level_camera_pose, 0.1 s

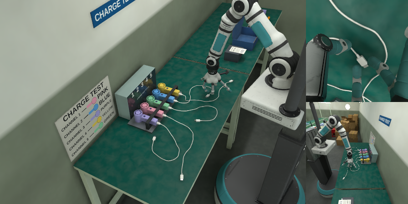R 313 1175 1459, 6 100 7, -66 9 -74, 42, tips 0 -29 146, 113 -37 129, 17 23 146, -17 23 147, -110 -35 132. Base. Camera 1218, -5 65 76, 100 7 0
R578794615506600507434509426042t500500500i500500500m500500500r500500500l500500500 B500500500

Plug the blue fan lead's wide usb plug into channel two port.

R576798616506600507433509427042r499501500l496499496
